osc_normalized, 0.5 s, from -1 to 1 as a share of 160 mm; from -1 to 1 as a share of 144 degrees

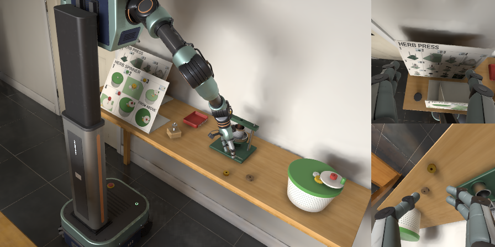R 235 -624 907, 15 -32 -94, 65 75 -15, 52, tips 0 -35 145, 12 34 146, -12 34 147. L 441 259 1162, 50 2 -87, 5 -100 0, 126, tips 0 75 145, 12 -74 147, -12 -74 147. Base. Camera -927 -1119 1862, 70 46 -55, 60 -79 10

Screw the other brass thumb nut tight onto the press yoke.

[-0.123, -0.094, -0.256, 0.083, 0.065, 0.104, 0.17, 0.000, 0.000, 0.000, 0.000, 0.000, 0.000, 0.000, 0.000, 0.000, 0.000, 0.000, 0.000, 0.000, 0.000, 0.000, -1.00, 0.000, 0.000, 0.000, 0.000, 0.000, 0.000, 0.000, 0.000, 0.000, 0.000, 0.000, 0.000]
